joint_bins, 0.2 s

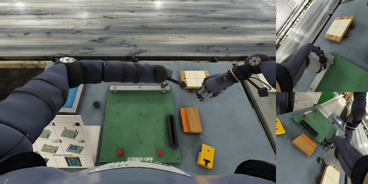R joints 44 67 -61 95 110 -71 -85, 425 -308 143, 0 0 -100, -18 98 0, 35, tips 15 22 124, 24 72 125, 6 72 125, -10 40 66, -21 39 59. L joints 66 3 -100 77 33 -55 67, 531 -128 87, 0 0 -100, -89 46 -1, 26, tips 15 -27 124, 24 -68 125, 6 -69 125, -10 -43 56, -22 -41 51. Torso joints 860. Base. Head 2 60. Camera 117 2 704, 50 2 -87, 3 -100 0

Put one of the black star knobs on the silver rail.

128 128 128 128 128 128 128 93 128 128 128 128 128 128 128 128 128 128 128 128 128 128 128 126 125 128 125 128 130 126 30 128 128 128 128 128 128 128 128 128 128 128 128 128 128 128 128 128 128 128 128 128
